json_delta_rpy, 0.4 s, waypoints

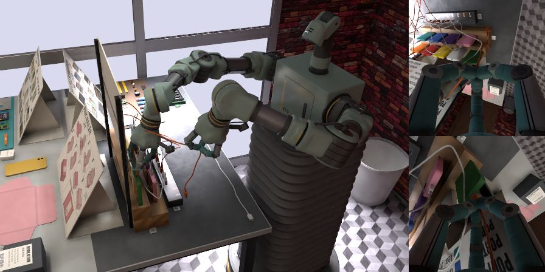R 700 -30 256, 30 -2 -95, 95 -2 30, 0, tips 0 -4 146, 7 3 146, -9 4 147. L 566 126 387, 10 -43 -90, -25 86 -44, 0, tips 0 7 134, 7 -4 134, -7 -4 134. Base. Camera 1034 944 1116, -41 -70 -59, -87 49 3

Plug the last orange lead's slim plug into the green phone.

{"right": {"position": {"x": 0.0, "y": 0.0, "z": 0.1}, "thumb": {"thumb_x": 0.0, "thumb_y": 6.5, "thumb_z": -3.7}, "index": {"index_x": -10.7, "index_y": -4.8, "index_z": -6.3}, "middle": {"middle_x": 10.5, "middle_y": -5.4, "middle_z": -5.9}}, "left": {"position": {"x": 0.0, "y": 0.1, "z": 0.0}, "thumb": {"thumb_x": 0.0, "thumb_y": -6.5, "thumb_z": -5.0}, "index": {"index_x": -8.1, "index_y": 5.0, "index_z": -6.1}, "middle": {"middle_x": 8.8, "middle_y": 4.3, "middle_z": -6.0}}, "base": {"forward": 0.0, "left": 0.1, "turn_left": 0.0}}
